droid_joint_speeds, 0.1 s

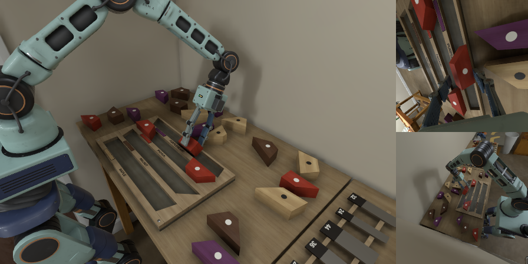R joints 9 52 -14 79 -1 78 -110, 450 -184 60, -51 -2 -86, 86 0 -51, 64. Torso joints 382. Base. Camera 75 -695 537, 50 65 -57, 78 -62 -3

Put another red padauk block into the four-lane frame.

[0.00, -0.06, -0.01, 0.04, -0.01, 0.01, -0.01, 0.58, 0.000, 0.000, 0.000, 0.00]
